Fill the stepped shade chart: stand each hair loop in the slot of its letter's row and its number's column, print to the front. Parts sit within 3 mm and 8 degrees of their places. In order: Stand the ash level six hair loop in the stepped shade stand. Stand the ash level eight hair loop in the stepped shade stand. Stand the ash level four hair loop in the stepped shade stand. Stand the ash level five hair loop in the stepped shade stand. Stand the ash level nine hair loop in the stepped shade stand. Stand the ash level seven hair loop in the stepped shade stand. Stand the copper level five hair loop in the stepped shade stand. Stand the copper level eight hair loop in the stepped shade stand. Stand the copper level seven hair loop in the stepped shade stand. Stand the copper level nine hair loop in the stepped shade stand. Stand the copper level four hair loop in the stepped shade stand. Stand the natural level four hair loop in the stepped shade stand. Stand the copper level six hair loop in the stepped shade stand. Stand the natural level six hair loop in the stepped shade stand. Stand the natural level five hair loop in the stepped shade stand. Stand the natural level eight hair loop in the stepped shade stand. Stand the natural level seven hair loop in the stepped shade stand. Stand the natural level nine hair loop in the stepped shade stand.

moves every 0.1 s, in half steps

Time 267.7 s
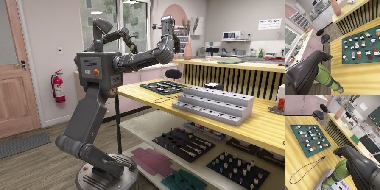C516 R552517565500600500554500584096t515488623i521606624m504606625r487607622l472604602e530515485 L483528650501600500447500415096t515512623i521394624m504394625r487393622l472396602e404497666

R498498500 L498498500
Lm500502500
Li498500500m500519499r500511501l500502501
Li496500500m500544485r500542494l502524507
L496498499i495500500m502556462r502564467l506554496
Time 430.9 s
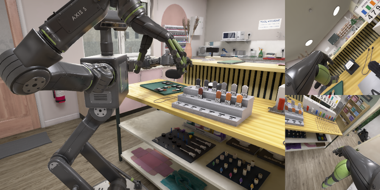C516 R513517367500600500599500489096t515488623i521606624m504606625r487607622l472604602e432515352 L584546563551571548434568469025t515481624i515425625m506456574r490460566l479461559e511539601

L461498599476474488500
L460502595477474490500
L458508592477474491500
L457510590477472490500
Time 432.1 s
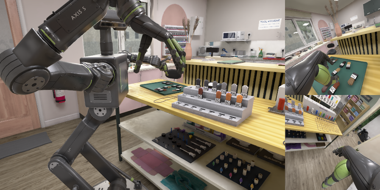C516 R513517368500600500599500489096t515488623i521606624m504606625r487607622l472604602e432515352 L553561617545582536492544411025t515481624i515425625m506456574r490460566l479461559e463528613

L461540556479472489500
L464542553479472489500
L465542550479472489500
L469544547481470490500
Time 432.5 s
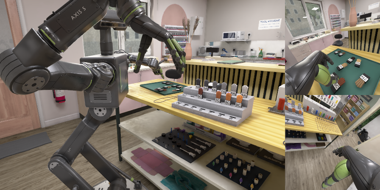C516 R513517368500600500599500489096t515488623i521606624m504606625r487607622l472604602e432515352 L544571629545583532515529405025t515481624i515425625m506456574r490460566l479461559e455526612

L472546544481470490500
L479550540481472489500
L485554537481472489500
L490556532481470489500
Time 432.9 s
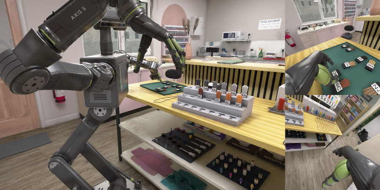C516 R513517368500600500599500489096t515488623i521606624m504606625r487607622l472604602e432515352 L539582638546584530538512408025t515481624i515425625m506456574r490460566l479461559e455526612

L494558526481470489500
L497554519485476491500
L497546513491484496500
L500530506495492497500
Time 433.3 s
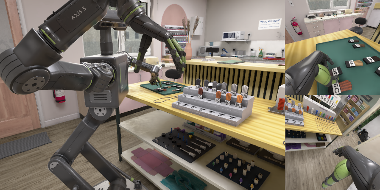C516 R513517368500600500599500489096t515488623i521606624m504606625r487607622l472604602e432515352 L538594642546584529553501415025t515481624i515425625m506456574r490460566l479461559e459528613

L500512502
hold
hold
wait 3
L503500497
